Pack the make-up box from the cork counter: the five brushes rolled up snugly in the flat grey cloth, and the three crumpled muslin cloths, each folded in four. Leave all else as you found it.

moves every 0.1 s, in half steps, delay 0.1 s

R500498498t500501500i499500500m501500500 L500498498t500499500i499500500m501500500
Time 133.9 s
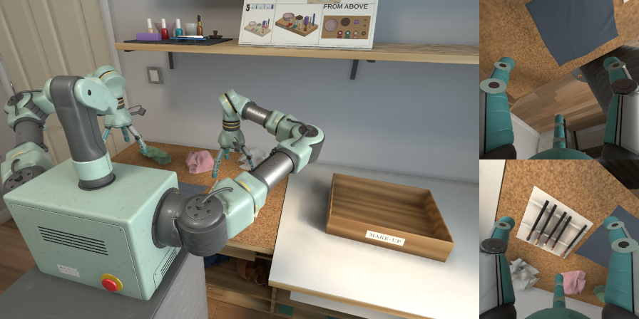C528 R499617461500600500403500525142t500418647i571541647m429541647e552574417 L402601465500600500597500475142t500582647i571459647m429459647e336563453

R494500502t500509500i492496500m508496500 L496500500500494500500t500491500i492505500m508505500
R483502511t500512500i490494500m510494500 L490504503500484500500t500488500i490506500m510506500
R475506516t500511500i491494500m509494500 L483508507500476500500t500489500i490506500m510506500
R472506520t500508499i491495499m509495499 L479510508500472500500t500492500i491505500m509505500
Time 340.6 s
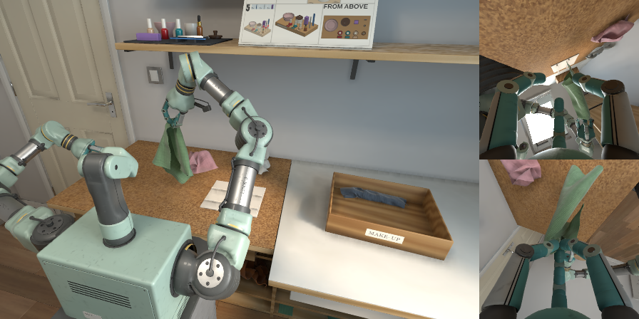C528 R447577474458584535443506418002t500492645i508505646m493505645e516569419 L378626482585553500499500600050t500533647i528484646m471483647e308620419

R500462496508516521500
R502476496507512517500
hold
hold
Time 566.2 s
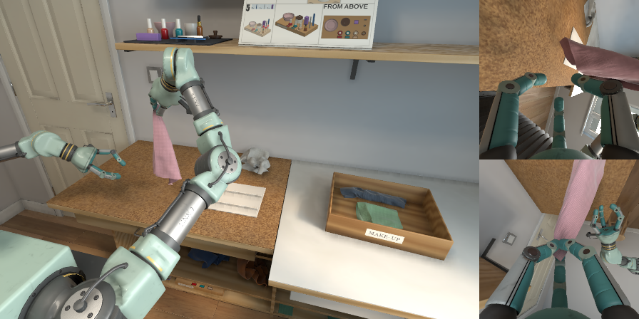C528 R441563460452565559421497439000t500494649i506503648m491507649e494579387 L395622458581556519536428560046t500531647i527484647m473484647e288597409

R502498498
hold
hold
hold
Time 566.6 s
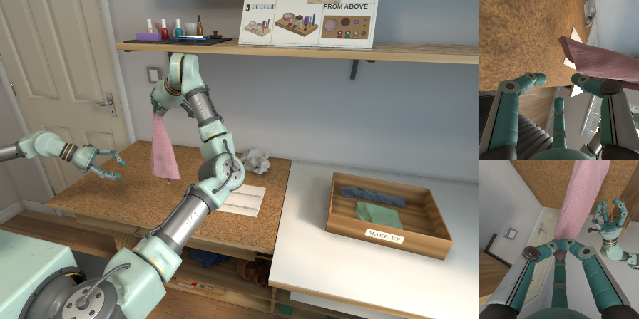C528 R441563460449561560422496438000t500494649i506503648m491507649e495581388 L395622458581556519536428559046t500531647i527484647m473484647e288597409

hold
hold
hold
hold
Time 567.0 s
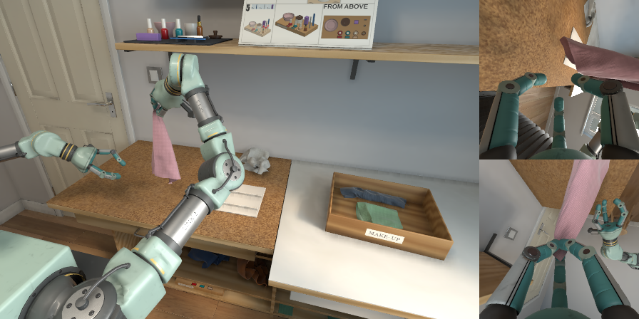C528 R441563460449561560422496438000t500494649i506503648m491507649e495581388 L395622458581556519536428560046t500531647i527484647m473484647e288597409

hold
hold
hold
hold
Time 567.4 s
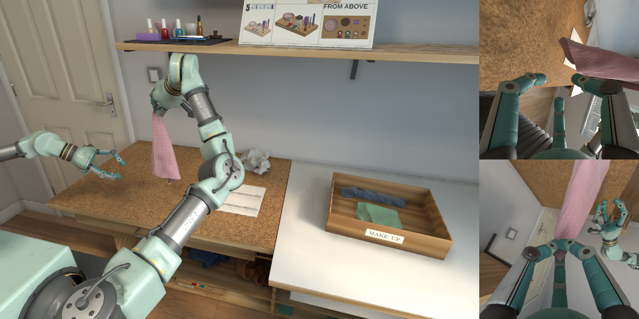C528 R441563460449562560422496438000t500494649i506503648m491507649e495581388 L395622458581556519536428559046t500531647i527484647m473484647e288597409

hold
hold
hold
hold
hold
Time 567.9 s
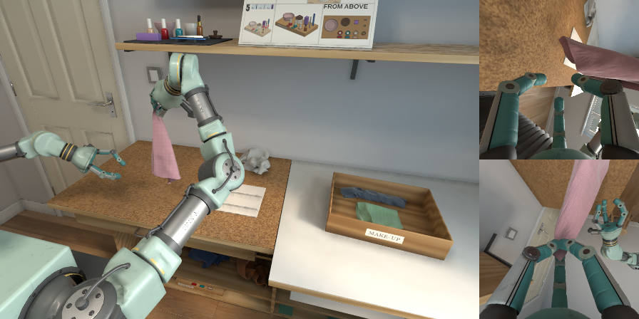C528 R441563460449562560422496438000t500494649i506503648m491507649e495581388 L395622458581556519536428559046t500531647i527484647m473484647e288597409

hold
hold
L508496495494494498500t500497500i498501500m502501500
L517496493488488493500t500498499i498502499m503502499
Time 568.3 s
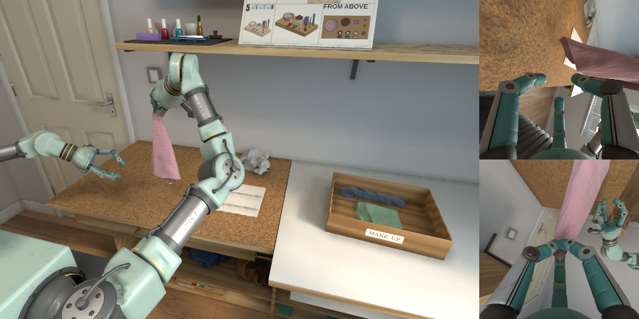C528 R441563460449562560422496438000t500494649i506503648m491507649e495581388 L395622458581556519536428560046t500531647i527484647m473484647e288597409

L525498490485484491500t500494499i493504498m508504498
L527498490485482491500t500499500i499501500m501501500
L525498490485482491500t500496499i495503499m505503499
L525498490487482491500t500501501i501500501m499499501
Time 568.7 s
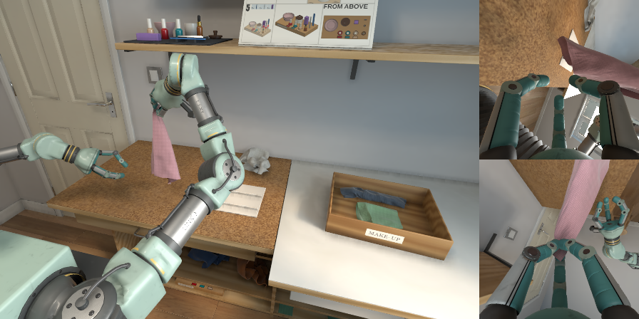C528 R441563460449562560422496438000t500494649i506503648m491507649e495581388 L399622457582554522526432569037t500527646i523487646m478487646e289597410

L523498490485484491500t500497499i497501499m503502499
L525498488485484491500t500501501i502499501m498499501
L525496490485484491500
L525498490484482493500i502499501
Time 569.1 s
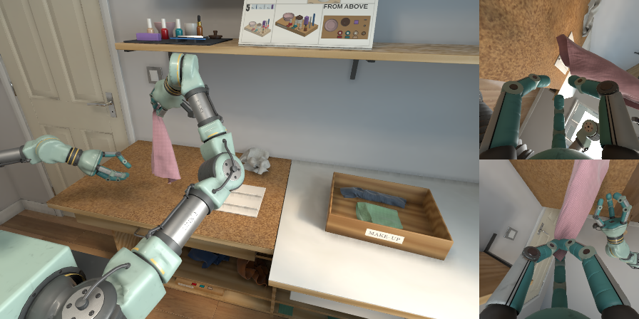C528 R441563460449562560422496438000t500494649i506503648m491507649e495581388 L404622455582551526513439578036t500526646i523487646m478487646e291597411

L525498490484482493500t500501500
L525496488485482491500
L525496490487484491500
L525498490487484491500e515498511
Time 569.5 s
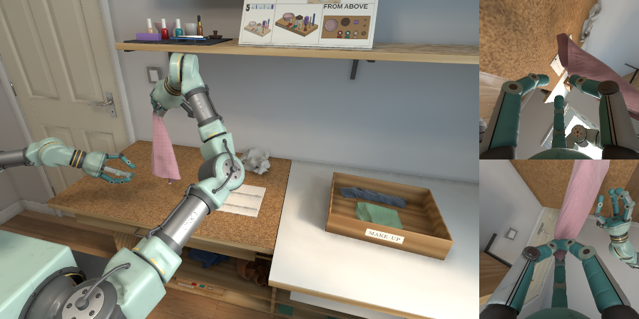C528 R441563460449561560422496438000t500494649i506503648m491507649e495581388 L407622454582550530503445583037t500527647i523487646m477487647e293597413

L525498490485482491500e521500514
L525498488485482491500
L525498488485482491500
L525498490485484491500
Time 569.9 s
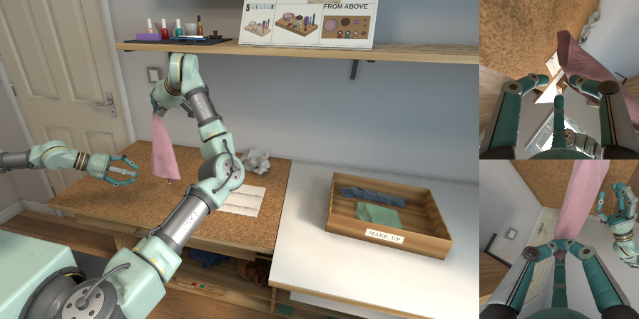C528 R441563460449561560422496438000t500494649i506503648m491507649e495581388 L411622453581548534492453588038t500527647i523487646m477487647e296597414

L525498490485484491500
L523498492485484491500
L517498493490488493500
L508496495
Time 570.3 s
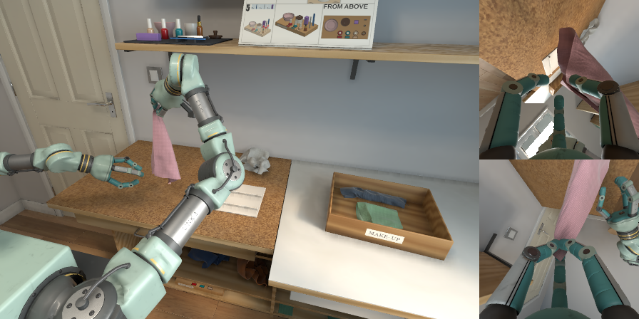C528 R441563460449562560422496438000t500494649i506503648m491507649e495581388 L416622452580547537481462590038t500527647i523487646m477487647e299600417

hold
hold
hold
L508498499
L518500499
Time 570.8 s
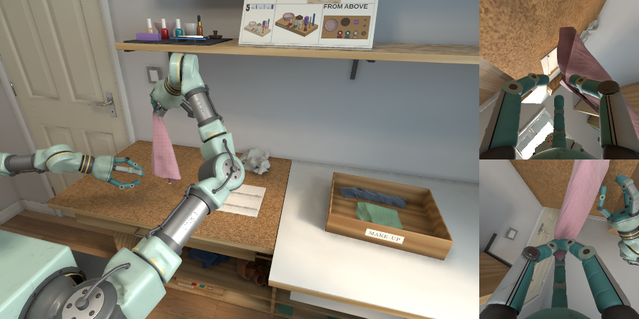C528 R441563460449561560422496438000t500494649i506503648m491507649e495581388 L416622452580546538479463590038t500527647i523487646m477487647e300601417

L526500500
L526500500
L524498502
L524498502
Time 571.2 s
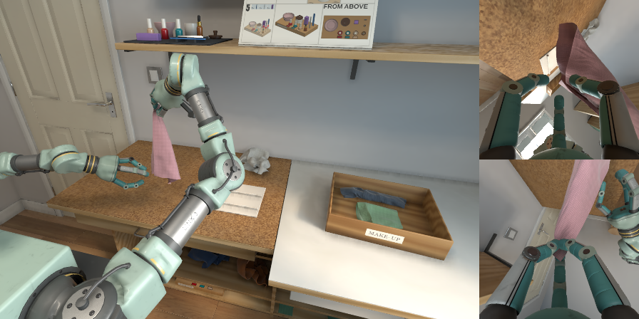C528 R441563460449561560422496438000t500494649i506503648m491507649e495581388 L420622452580547538479463590038t500527647i523487646m477487647e304601419

L524498502
L522498500
L522498500
L520498499
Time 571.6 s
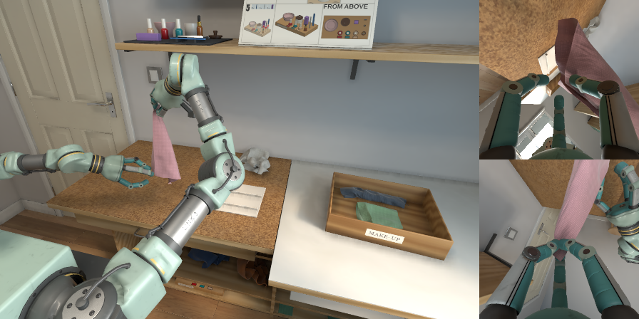C528 R441563460449561560422496438000t500494649i506503648m491507649e495581388 L424622453580547538479463590038t500527647i523487646m477487647e307602421

L520498499
L520498497
L520498496e523496510
L521498494
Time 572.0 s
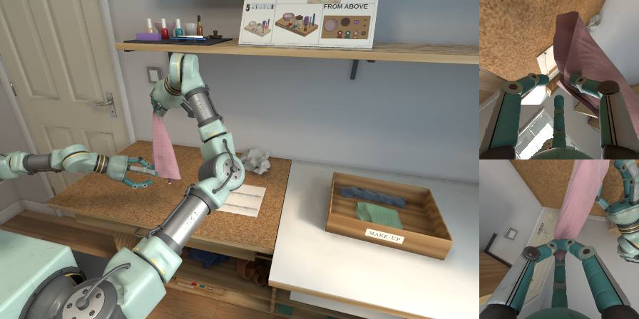C528 R441563460449561560422496438000t500494649i506503648m491507649e495581388 L427622453580546538479463590038t500527647i523487646m477487647e311602422

L521498494
L519498493
L517498493
L515496493
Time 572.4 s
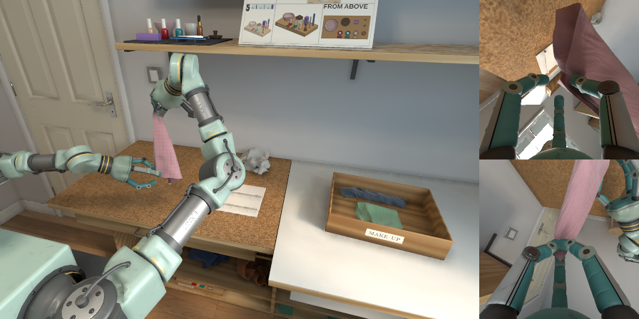C528 R441563460449561560422496438000t500494649i506503648m491507649e496581388 L431622452580547538479463590038t500527647i523487646m477487647e314601424

L515496493
L513496493
L513498491
L511498491
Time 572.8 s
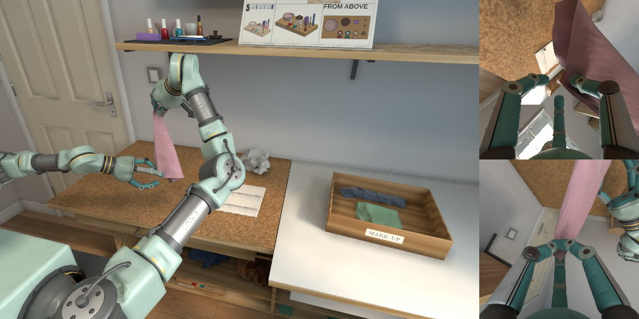C528 R441563460449561560422496438000t500494649i506503648m491507649e496581388 L433622452580546538479463590038t500527647i523487646m477487647e316602425

hold
hold
hold
hold
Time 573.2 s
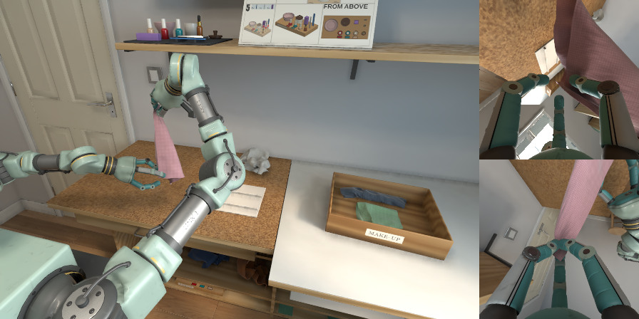C528 R441563460449561560422496438000t500494649i506503648m491507649e496581388 L434622451580546538479463590038t500527647i523487646m477487647e318602425

hold
hold
L498498498
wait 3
L500492496
L500486494
L500482494
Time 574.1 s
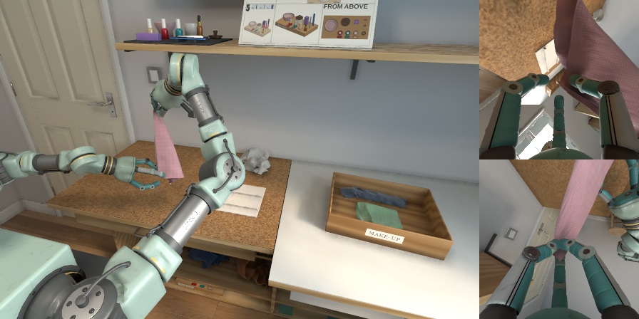C528 R441563460449561560422496438000t500494649i506503648m491507649e496581388 L434622451580546538479463590038t500527647i523487646m477487647e317602425

L500484494
L498488494
L498490494
L498492494
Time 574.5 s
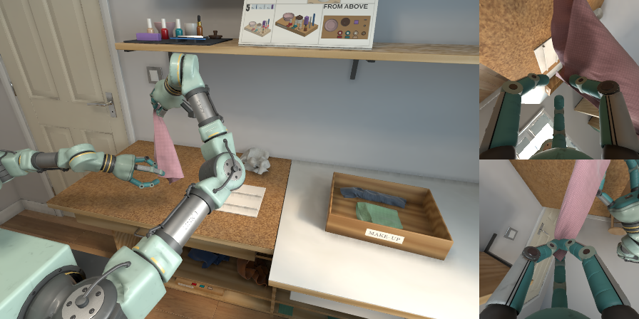C528 R441563460449561560422496438000t500494649i506503648m491507649e496581388 L434620450580547538479463590038t500527647i523487646m477487647e317600425

L500494494
L500496494
L500498494
L500500494
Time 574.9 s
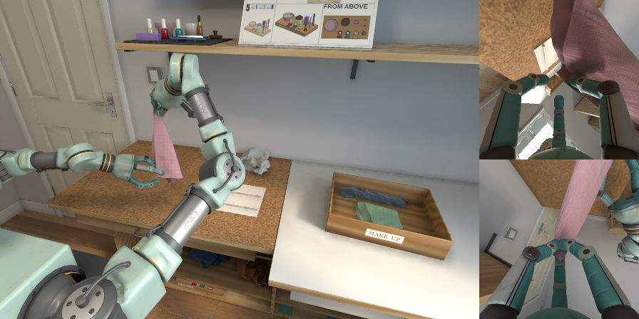C528 R441563460449561560422496438000t500494649i506503648m491507649e496581388 L434619450580546538479463590038t500527647i523487646m477487647e317600425

L500504494
L500508494
L502510494e504500500
L502512496e504504502
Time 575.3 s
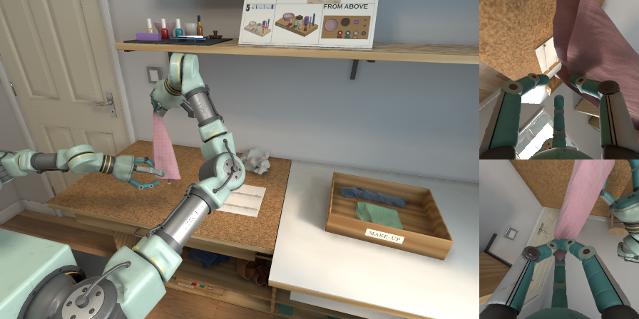C528 R441563460449561560422496438000t500494649i506503648m491507649e496581388 L434621449580547538479463590038t500527647i523487646m477487647e317601425

L502512496
L500508496
hold
hold
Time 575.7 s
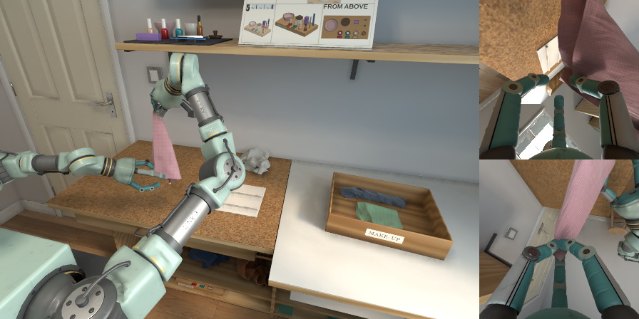C528 R441563460449561560422496438000t500494649i506503648m491507649e496581388 L435623449580546538479463590038t500527647i523487646m477487647e318601425

hold
hold
hold
hold
hold
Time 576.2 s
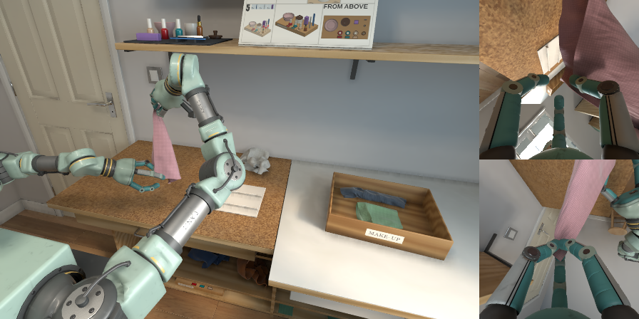C528 R441563460449561560422496438000t500494649i506503648m491507649e496581388 L434623449580546538479463590038t500527647i523487646m477487647e317602425

hold
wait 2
L498496500t500498500i498501500m502501500
L496494502t500497499i497502499m503502499
L494492504t500494498i492504497m508505497
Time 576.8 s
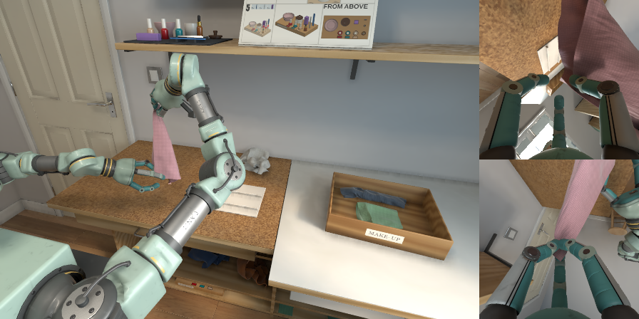C528 R441563460449561560422496438000t500494649i506503648m491507649e496581388 L434623449580546538479463590037t500527647i523487646m477487647e317602425

L494492504t500496500i496502500m504502500
L496492504m502501501
L496494504t500498502i499501502m501501502
L498494504t500496501i497502501m503502501
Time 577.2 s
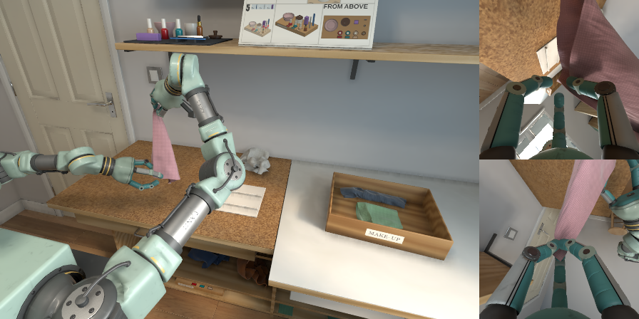C528 R441563460449561560422496438000t500494649i506503648m491507649e496581388 L433622450580547538479463590026t500522646i518489646m482490646e316601425

L496494504t500495500i496502500m504502500
L498492502t500494500i495503500m505503500
L496492502t500494500i496503500m505503500
L498494502t500495500i496503500m505503500
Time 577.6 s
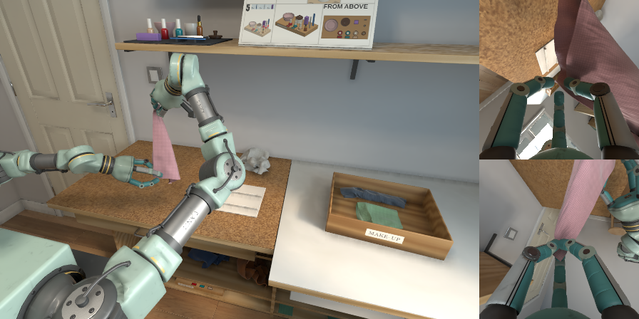C528 R441563460449561560422496438000t500494649i506503648m491507649e496581388 L433621451580546538479463590015t500515647i514492647m487492647e316600424

L498494504t500494500i495503500m505503500
L498496502t500494500i495502500m505503500
Lt500494500i495502500m505503500
Lt500494499i495503499m506503499
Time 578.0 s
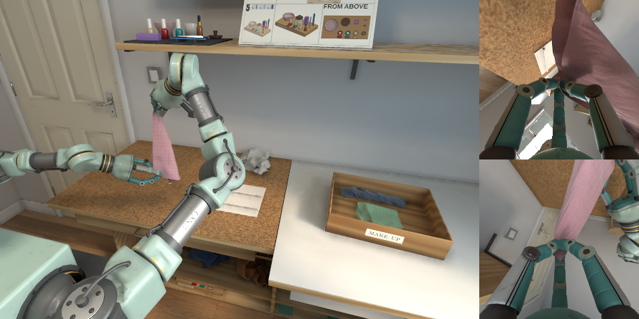C528 R441563460449561560422496438000t500494649i506503648m491507649e496581388 L432621452580546538479463590003t500509647i509495647m492495648e315600424

Lt500493499i494504499m507504499
Lt500497499i494504499m503503498
Lt500495498i496503498m505504497
Lt500490495i490506494m512508493
